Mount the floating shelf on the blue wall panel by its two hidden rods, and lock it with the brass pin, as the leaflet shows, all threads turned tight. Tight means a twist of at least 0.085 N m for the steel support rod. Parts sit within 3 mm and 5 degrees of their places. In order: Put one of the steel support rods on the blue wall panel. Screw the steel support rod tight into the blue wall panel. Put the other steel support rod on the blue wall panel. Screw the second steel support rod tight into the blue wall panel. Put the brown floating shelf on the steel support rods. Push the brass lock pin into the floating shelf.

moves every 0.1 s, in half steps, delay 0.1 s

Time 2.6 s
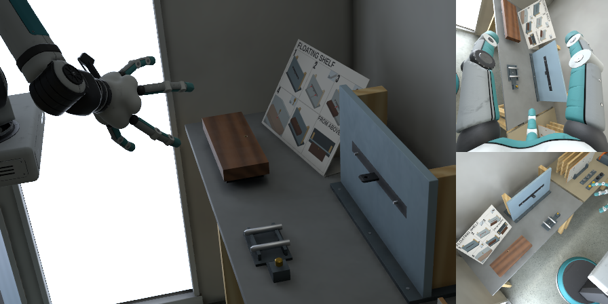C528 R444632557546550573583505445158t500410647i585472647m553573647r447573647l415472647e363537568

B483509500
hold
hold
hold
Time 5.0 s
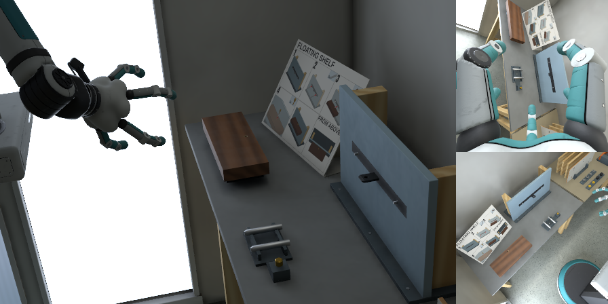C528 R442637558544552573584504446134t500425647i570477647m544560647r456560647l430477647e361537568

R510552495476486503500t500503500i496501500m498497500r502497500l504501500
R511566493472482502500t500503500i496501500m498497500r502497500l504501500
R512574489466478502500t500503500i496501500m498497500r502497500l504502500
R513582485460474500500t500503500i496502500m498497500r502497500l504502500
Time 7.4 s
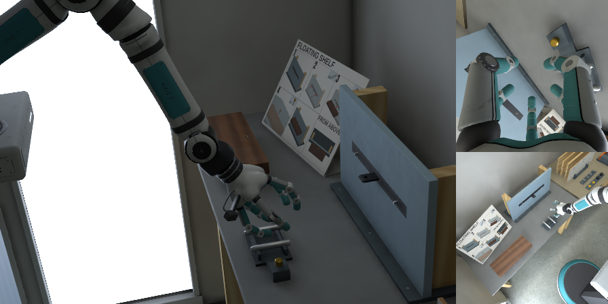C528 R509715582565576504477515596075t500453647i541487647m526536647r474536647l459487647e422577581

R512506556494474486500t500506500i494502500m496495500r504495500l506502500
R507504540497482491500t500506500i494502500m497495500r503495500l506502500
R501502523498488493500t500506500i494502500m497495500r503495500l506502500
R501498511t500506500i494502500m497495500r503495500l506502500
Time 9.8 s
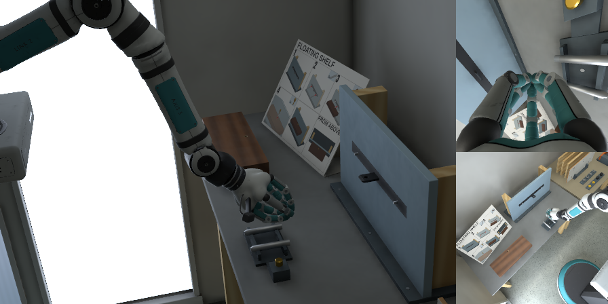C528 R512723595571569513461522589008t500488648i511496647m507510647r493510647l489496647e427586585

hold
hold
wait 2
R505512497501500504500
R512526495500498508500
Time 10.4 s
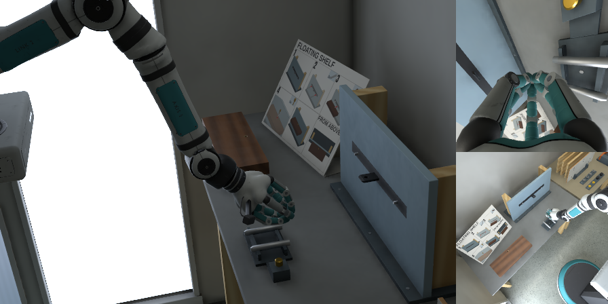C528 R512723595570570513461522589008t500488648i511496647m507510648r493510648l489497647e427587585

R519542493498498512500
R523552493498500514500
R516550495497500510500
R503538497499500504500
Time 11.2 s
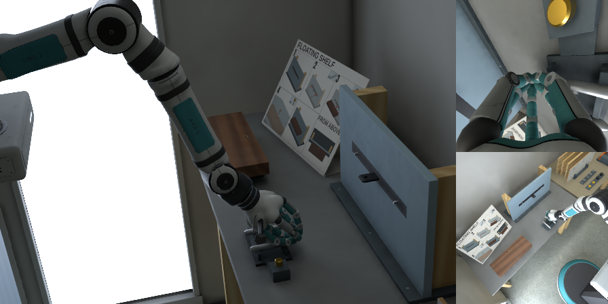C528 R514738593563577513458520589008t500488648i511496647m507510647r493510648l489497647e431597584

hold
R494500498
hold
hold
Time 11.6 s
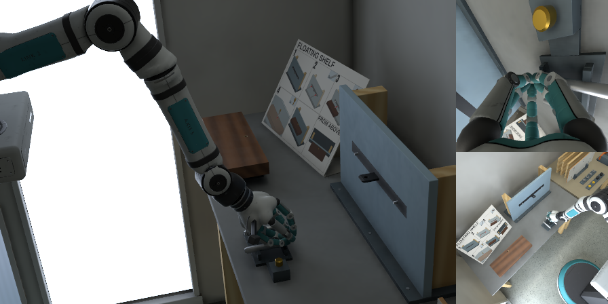C528 R512738593563577513458520589008t500488648i511496647m507510647r493510648l489497647e431597584

R489484496t500501498i500500499m500500499r500500499l500500499
R475470494501500498500t500497498i503499499m502503499r498502499l496499499
R451470489504500487500t500494499i506498500m504505499r497505499l493498499
R429482484505500476500t500491500i509497500m505507500r495507500l491497500
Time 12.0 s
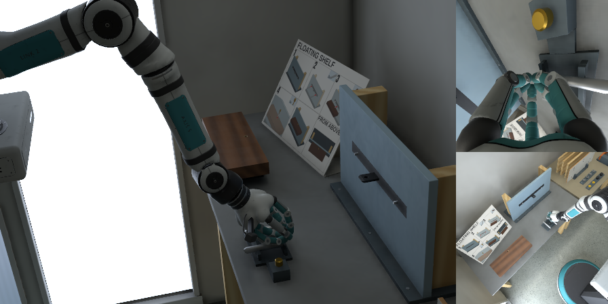C528 R509734592564576513458520589011t500486647i512496646m508511647r492511647l488496646e429592583

R418490481505500470500t500491500i510497500m506508500r494508500l491497500
R414496482506500466500i507498500r496506500
R417506483508500469500
R429514484506500473500
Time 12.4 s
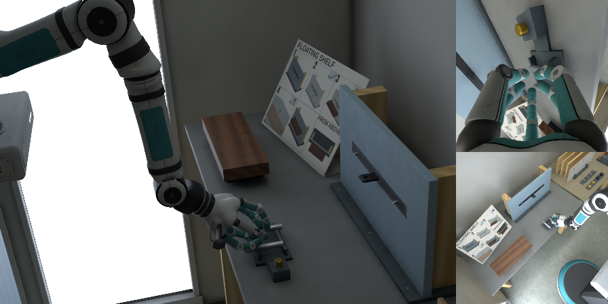C528 R491732588579560516463525590030t500477646i522493646m513519646r487519646l479493646e430595578

R461528492504500480500
R492538498
R514532502
R520520504
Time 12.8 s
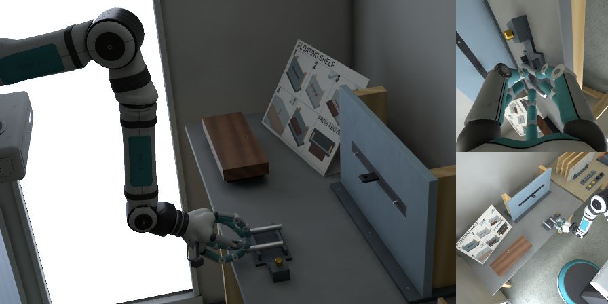C528 R486738587585550517466527590032t500476646i523493646m514520646r486519646l478493646e433606576

R520512504
R516510503
R508506502
R502500501
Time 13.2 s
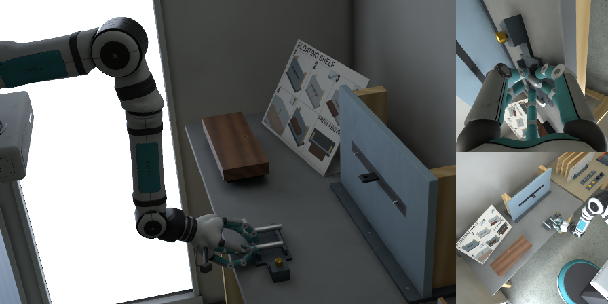C528 R490742588585550517466526590032t500476646i523493646m514520646r486519646l478493646e434608577

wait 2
Rt500501500i499501500m499499500r501499500l501500500
Rt500505500i495502500m497496500r503496500l504501500
Rt500508500i492503500m495493500r505493500l508502500
Rt500510500i490503500m494492500r506491500l510503500
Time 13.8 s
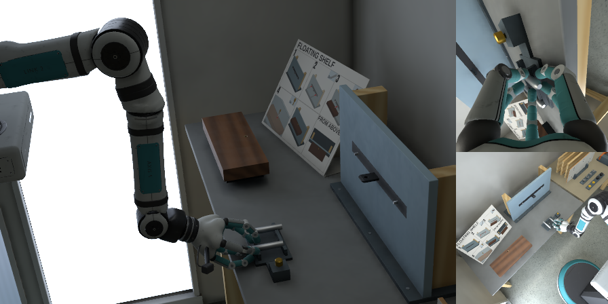C528 R490741588585550517466526590027t500479646i520494647m513518647r488518647l480493646e434608577

Rt500501499i497501499m499498499r501498499l502501499
Rt500501498i495501496m498496496r503497496l503501497
hold
Rt500504499i493503497m496494497r504496498l505502498
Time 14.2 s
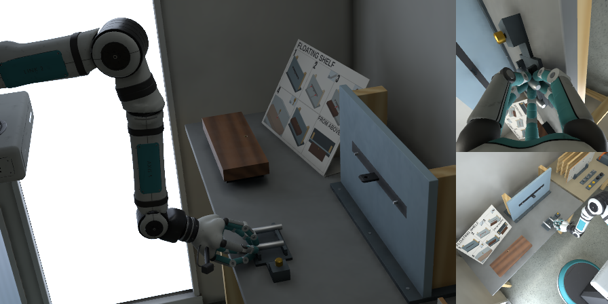C528 R490742588585550517466526590016t500484645i515494646m509514645r491512645l485495645e434608577

Ri494503498r503496499
Rt500502500i496503499m498496499r502498500l503501500
hold
R501496498i495503498
R503488499
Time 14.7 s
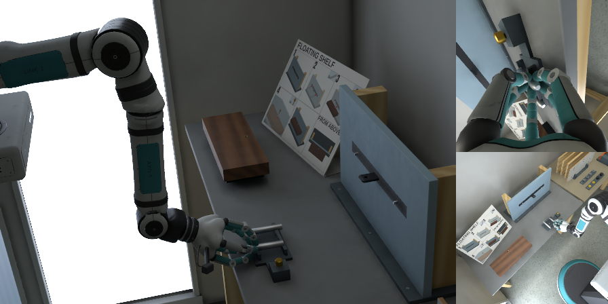C528 R490741588585550517466527590014t500485646i515494646m509514646r492511645l486496646e434608577

R504478499
R508472502r502497498l503501498
R510470503
R510470501l502501499
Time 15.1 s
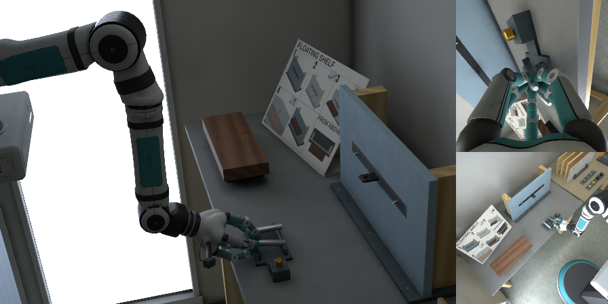C528 R492736589585550517466527590014t500485646i514495646m509513646r492511645l487496645e433603578

R508476500
R504486499t500502499i495502497m498496498r503497498
Rt500503499m498495498r503496498l503501498
hold
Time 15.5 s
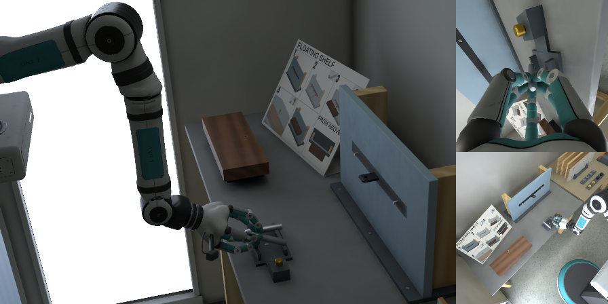C528 R493733589585550517466526590013t500486646i514495646m508512645r492511645l487496645e432600578

Rm498496498
Rt500505498i492504495m496493496r505494496l506501497
Rt500512493i481507488m489485489r511485488l516505490
R500494500t500520486i471510477m483476479r518477478l526508480
R504482501501500496500t500523483i468511473m482474475r519475474l529509476
R509468499502500492500t500522484l528509477
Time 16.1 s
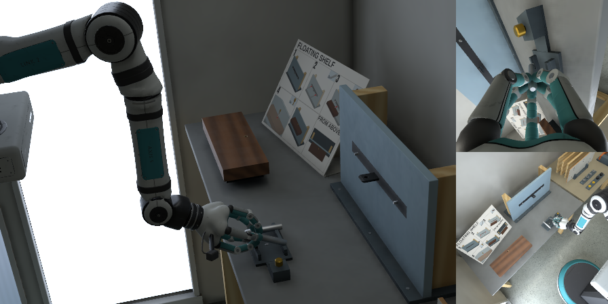C528 R493733589585550517466526590010t500487645i513495645m507511645r493510644l489496644e432599578

R523456493502500486500i469511474
R543448484504500480500l527508478
R561452471505500476500
R574462462505500476500
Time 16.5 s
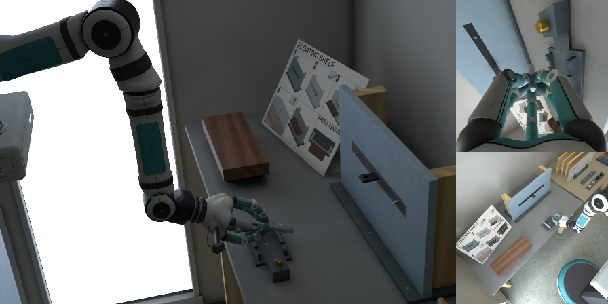C528 R501723587590540518469528591009t500487645i513495645m507511645r493509644l489497644e431598575

R578468457505500476500
R578468457506500475500
R578470457506500475500
R578470457505500476500
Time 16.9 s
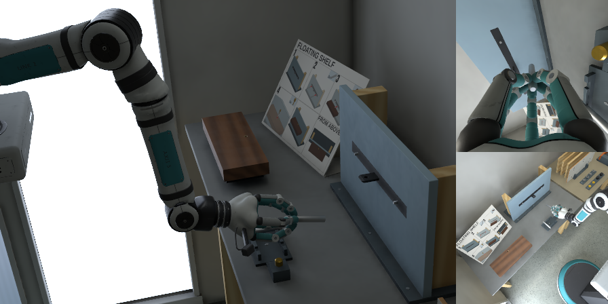C528 R519716578596522519474529592009t500487645i513495645m507511645r493509644l489497644e432605569

R578468457503502476500
R576470459503502476500
R571474467504500480500
R565480480504500487500
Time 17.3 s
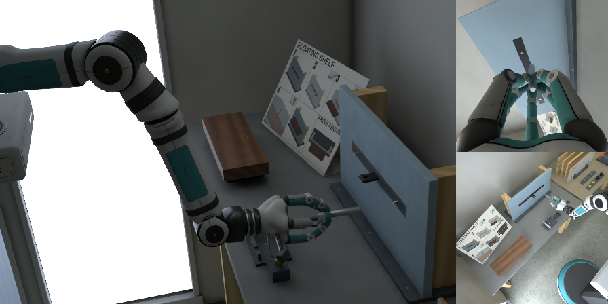C528 R536709569598505519480531593009t500487645i513495645m507511645r493509644l489497644e433615564

R550488495502500492500
R533496502
R515498505
hold
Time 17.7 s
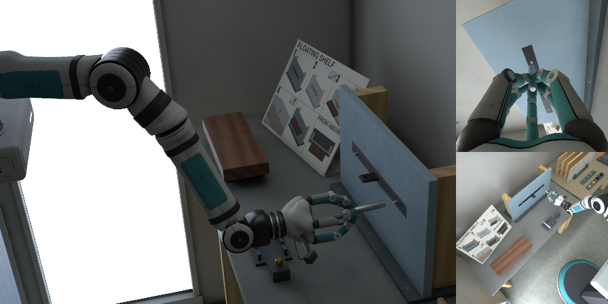C528 R546708567598500520481530593009t500487645i513495645m507511645r493509644l489497644e433620565

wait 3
Ri469511473m484474476l526508479
hold
hold
R497496501
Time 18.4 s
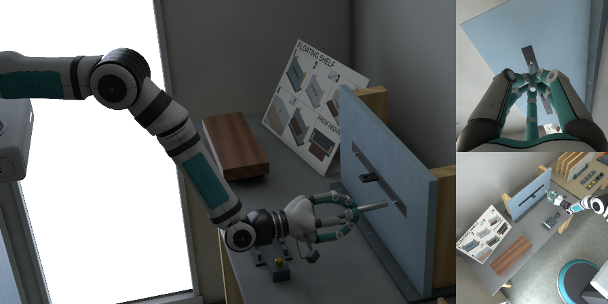C528 R546707568598500520481530593009t500487645i513495645m507511645r493509644l489497644e434620565

hold
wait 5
R502496501499504502500
R506494500498506506500
R510494503
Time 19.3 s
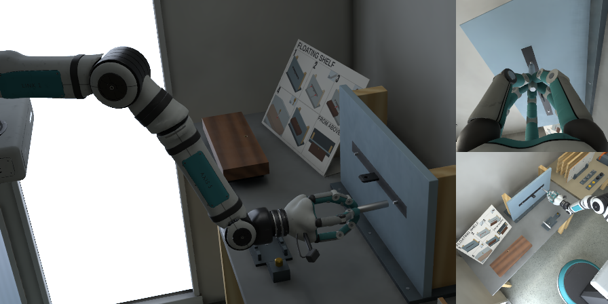C528 R547707568598502518483531594009t500487645i513495645m507511645r493509644l489497644e434618566

R512496502499502502500
hold
hold
hold
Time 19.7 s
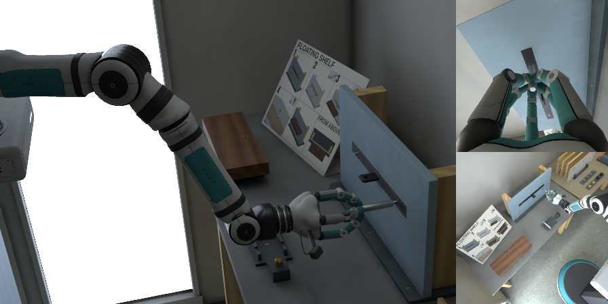C528 R549707568599503517483531594009t500487645i513495645m507511645r493509644l489497644e434619567

R498496499
hold
Rm484473476l526507480
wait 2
R502498501
R506498502500498500500
R508496502
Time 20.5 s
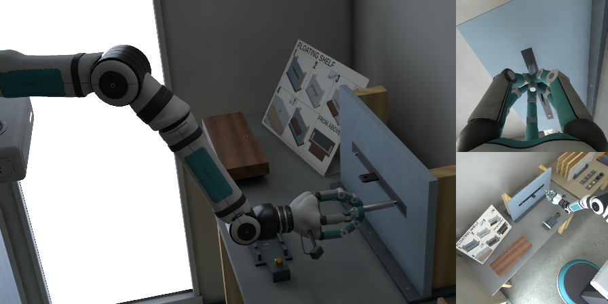C528 R550707568598504517482531594009t500487645i513495645m507511645r493509644l489496644e434619567

R508496502
hold
hold
hold
R500498500541500509500
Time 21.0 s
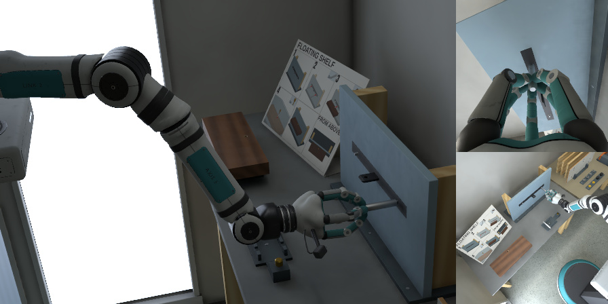C528 R551707569598504517482531594009t500487645i512495645m507511645r493509644l489496644e434620567

R501498498585500518500
R501498498600500521500
R501500498601500519500
R500500500601500519500
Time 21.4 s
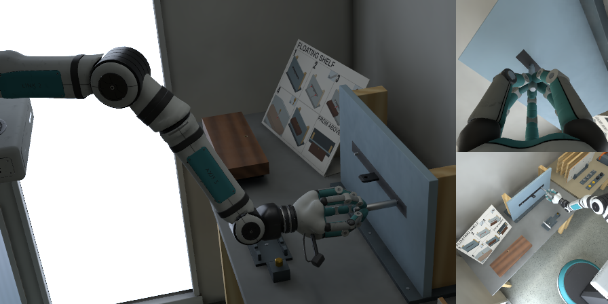C528 R551707568598504520482472594009t500487645i512495645m507511645r493509644l489496644e434620566

R500500500602500521500
R502500501602500521500
R502502501600500521500
R501502503600500521500
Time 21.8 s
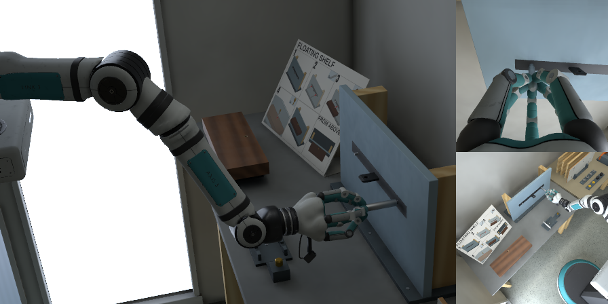C528 R551707568597503522491413548009t500487645i512495645m507511644r493509644l489496644e434622565

R501502503602500521500t501522484i469512474r519475474l526506481
R501502503603500519500
R501502504603500519500
R501500504600500521500
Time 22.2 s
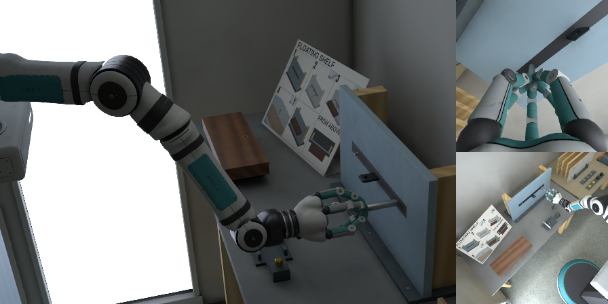C528 R551708568597499523505403475009t500488645i512495645m507511645r493510644l489496644e434624565

R501500504600498521500
R501500504602500521500
R500500506602500521500
R500498506600500521500
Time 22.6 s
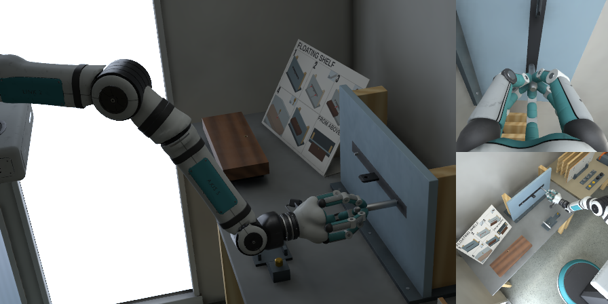C528 R551708568597497522518449416009t500488645i512495645m507511645r493510644l489496644e434626565

R500498506600500521500
R500498506603500519500
R500496506603500519500
R501496504600500521500
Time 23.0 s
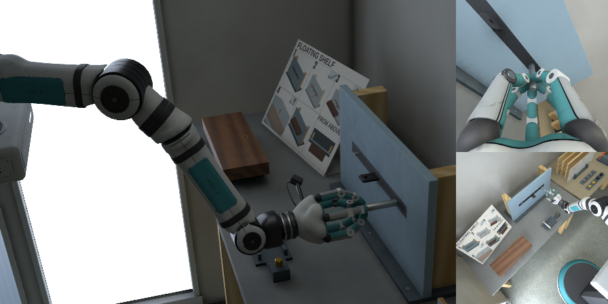C528 R551708569598496519520523405009t500488645i513495645m507511645r493510644l489497644e434626567

R501496504600500521500
R501496504602500521500
R501494504595500519500
R501496504559500512500
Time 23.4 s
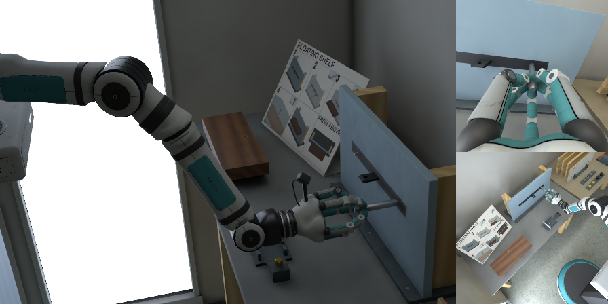C528 R551708569599497517511584447009t500488645i513495645m507511645r493510644l489496644e434624568

R501496504522500503500
hold
hold
Rt501517489i475510482m488478483r515480482l519505487
